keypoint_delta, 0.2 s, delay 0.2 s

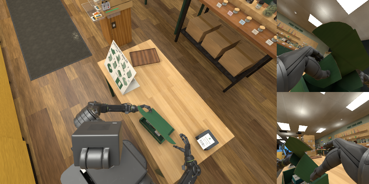R 293 1045 133, -65 33 68, 38 -63 67, 81, tips 13 -11 103, 18 90 104, 3 89 105, -11 90 102, -23 87 86. L 96 1070 341, 76 4 -65, -56 55 -61, 30, tips 13 -17 104, 18 -59 105, 3 -61 105, -10 -62 102, -23 -59 92. Base. Camera 1219, 1 90 44, 100 -1 0

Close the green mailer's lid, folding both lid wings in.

R498408532579589409475620437t500500500i500500500m500500500r500500500l500500500 L501501499502497504497502498t500499500i500501500m500501499r499502500l499502500 B500500500
